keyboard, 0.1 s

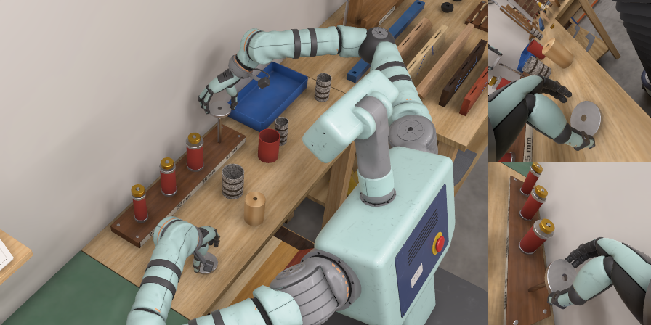R -30 1202 1338, -1 100 0, -98 -1 -19, 54, tips 12 6 105, 18 71 106, 3 72 105. L -53 1314 953, 0 100 1, -46 1 -89, 69, tips 12 1 104, 18 -80 106, 3 -80 106. Base. Camera 1350, 2 72 69, 100 -3 0

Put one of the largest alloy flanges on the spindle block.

R> f3 x15
